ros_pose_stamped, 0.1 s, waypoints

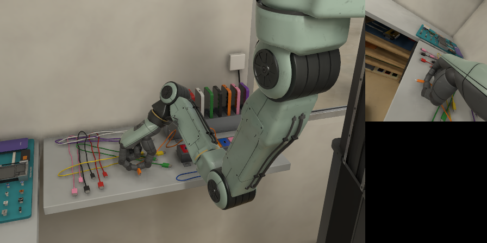R 404 -402 873, -1 11 -99, 100 5 0, 0, tips 22 48 128, 26 60 129, 8 55 75, -14 52 67. Camera 285 672 1612, -2 -88 -47, -100 2 -1
pose: {position: {x: 0.4043, y: -0.4016, z: 0.8729}, orientation: {x: -0.687, y: -0.725, z: -0.039, w: 0.040}}
gripper: {position: 0.0000}
thumb: {thumb_x: 0.0217, thumb_y: 0.0482, thumb_z: 0.1282}
index: {index_x: 0.0256, index_y: 0.0603, index_z: 0.1295}
middle: {middle_x: 0.0080, middle_y: 0.0546, middle_z: 0.0747}
ring: {ring_x: -0.0136, ring_y: 0.0517, ring_z: 0.0668}

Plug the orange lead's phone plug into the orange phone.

pose: {position: {x: 0.3976, y: -0.4175, z: 0.9073}, orientation: {x: -0.693, y: -0.721, z: -0.013, w: 0.008}}
gripper: {position: 0.0010}
thumb: {thumb_x: 0.0250, thumb_y: 0.0619, thumb_z: 0.1207}
index: {index_x: 0.0286, index_y: 0.0474, index_z: 0.1214}
middle: {middle_x: 0.0080, middle_y: 0.0547, middle_z: 0.0748}
ring: {ring_x: -0.0135, ring_y: 0.0525, ring_z: 0.0663}
